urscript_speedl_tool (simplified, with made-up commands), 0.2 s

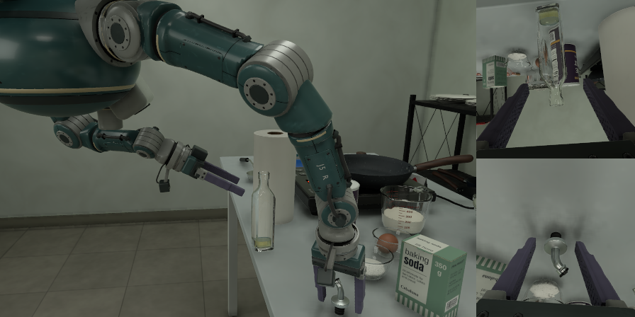R 191 429 623, 17 94 30, -86 -1 52, 58. L -3 288 877, 87 47 12, -13 0 99, 80. Camera 1298, 0 25 97, 100 0 0

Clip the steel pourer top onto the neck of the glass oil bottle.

right: speedl(in_tool([0.001, -0.001, 0.005, 0.00, 0.00, 0.00]), a=5)
right: rq_move(71)
left: speedl(in_tool([0.000, 0.000, 0.000, 0.00, 0.00, 0.00]), a=5)
left: rq_move(0)
